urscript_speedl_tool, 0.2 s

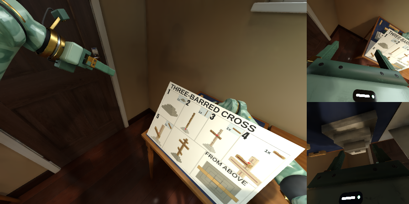R 235 471 452, -50 67 55, -74 0 -67, 83. L -189 169 368, 43 71 57, 84 -8 -54, 110. Base. Camera 522, 0 66 75, 100 0 0

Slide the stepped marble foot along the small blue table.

speedl(in_tool([0.001, -0.001, 0.002, 0.00, 0.00, 0.00]), a=5) # right
rq_move(138) # right
speedl(in_tool([0.000, 0.000, 0.000, 0.00, 0.00, 0.00]), a=5) # left
rq_move(0) # left
set_base([0.000, 0.000, 0.00])
